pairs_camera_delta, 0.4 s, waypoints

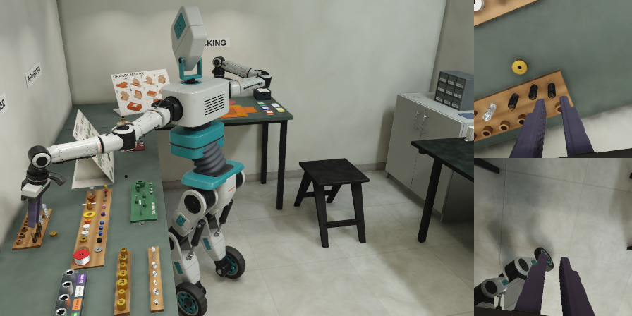R -105 -326 2584, 1 95 32, 97 -8 22, 19. L -724 226 1496, -26 89 38, 2 39 -92, 21. Base. Camera 899, 1 -92 -39

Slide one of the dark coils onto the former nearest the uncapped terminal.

R: position x=+0 y=+0 z=+0 | L: position x=-3 y=+51 z=+24 rotation rx=+0.0 ry=-0.1 rz=+0.2 | base forward=+0 left=+0 turn_left=+0.0
